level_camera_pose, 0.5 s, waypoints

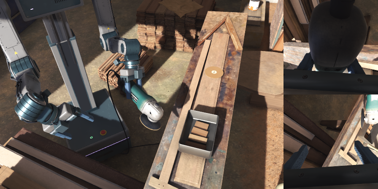R -284 725 569, 45 86 26, 81 -51 28, 101. L -98 811 805, 0 85 -53, 63 41 66, 59. Camera 1746, -6 71 70, 100 8 0
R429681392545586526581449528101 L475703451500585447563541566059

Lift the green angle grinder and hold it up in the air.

R439676405555570545573433515101 L452693429466573441558566549049
